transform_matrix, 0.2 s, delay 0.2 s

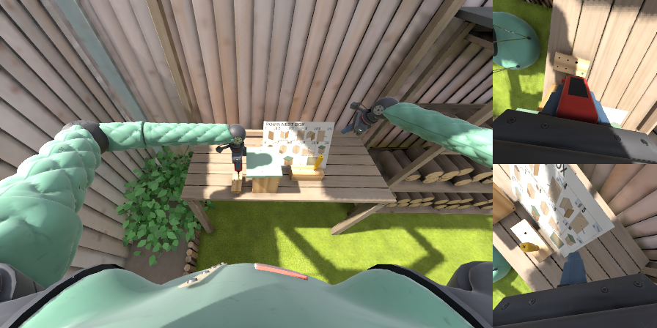R 803 -517 1064, 36 24 -90, 86 -45 23, 0. L 673 40 956, 1 -1 -100, 100 0 1, 42. Base. Head 0 52. Camera 139 -5 1644, 61 0 -79, 0 -100 0
right matrix: 0.352 0.863 0.363 0.803 0.858 -0.452 0.245 -0.517 0.375 0.225 -0.899 1.064; gripper: 0.000
left matrix: 0.002 1.000 0.011 0.673 1.000 -0.002 -0.012 0.040 -0.012 0.011 -1.000 0.956; gripper: 0.042
base: 0.000 0.000 0.000
head: 0.000 0.906

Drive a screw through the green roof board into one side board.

right matrix: 0.352 0.863 0.362 0.804 0.858 -0.452 0.245 -0.517 0.375 0.225 -0.899 1.063
left matrix: 0.002 1.000 0.003 0.673 1.000 -0.002 -0.011 0.040 -0.011 0.003 -1.000 0.986; gripper: 0.033
